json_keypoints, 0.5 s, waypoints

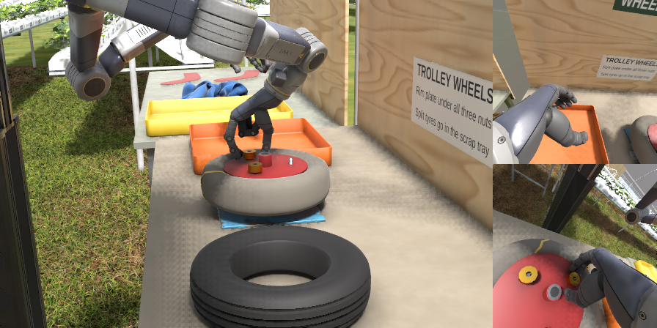R 417 -27 106, 0 -1 -100, -92 40 0, 36, tips 15 21 124, 23 72 125, 6 72 125, -10 40 66, -21 39 59. L 463 295 240, 23 -64 -73, -96 -27 -6, 63, tips 15 -8 124, 21 -86 125, 4 -86 125, -12 -87 122, -28 -89 109. Base. Camera 286 -1257 457, 9 95 -29, 99 -11 -3
{"right": {"points": [417.0, -26.5, 226.4, 442.9, -38.7, 106.5, 391.5, -16.1, 106.3], "thumb": [15.3, 20.9, 124.0], "index": [23.3, 72.3, 125.4], "middle": [6.3, 72.0, 125.1], "ring": [-10.2, 40.4, 65.9], "little": [-21.2, 39.5, 59.3]}, "left": {"points": [435.4, 372.4, 327.3, 422.9, 283.8, 237.1, 503.0, 306.7, 242.1], "thumb": [14.8, -7.6, 124.4], "index": [21.0, -86.1, 125.5], "middle": [4.2, -86.0, 125.0], "ring": [-12.4, -87.3, 121.5], "little": [-28.0, -88.7, 109.4]}, "base": [0.0, 0.0, 0.000]}

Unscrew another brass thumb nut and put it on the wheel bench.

{"right": {"points": [415.9, -26.0, 228.7, 417.8, -54.6, 108.8, 414.4, 1.7, 108.6], "thumb": [15.9, 20.8, 124.0], "index": [23.3, 72.2, 125.4], "middle": [6.2, 72.1, 125.0], "ring": [-10.4, 40.4, 65.0], "little": [-21.4, 39.4, 58.8]}, "left": {"points": [434.8, 371.8, 327.5, 422.2, 283.2, 237.3, 502.6, 306.3, 242.3], "thumb": [15.1, -7.4, 124.3], "index": [21.0, -86.0, 125.4], "middle": [4.2, -85.7, 125.0], "little": [-28.0, -88.7, 109.5]}}
